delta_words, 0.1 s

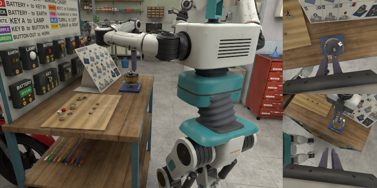R 185 175 1247, -29 96 -5, -19 0 98, 14. L -41 296 1225, 0 100 0, 14 0 99, 17. Base. Camera 1264, 0 36 93, 100 -1 0

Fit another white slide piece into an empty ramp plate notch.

R right 0 tipaway 0 L right 13 down 5 away 19 tipaway 0 close 8 B500500500
